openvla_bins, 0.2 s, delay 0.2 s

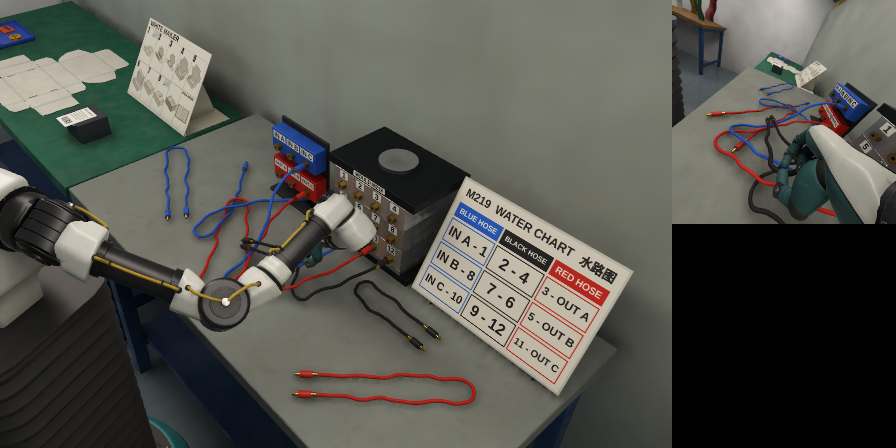R -78 84 1520, -30 72 63, -45 -68 57, 0, tips 18 37 107, 19 53 109, 7 45 63, -10 43 56, -22 42 51. Base. Camera 2010, 1 -77 -64

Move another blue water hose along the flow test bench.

135 152 130 118 130 124 0 128 128 128 128 128 128 128 128 128 128 128 128 128 128 128 128 128 128
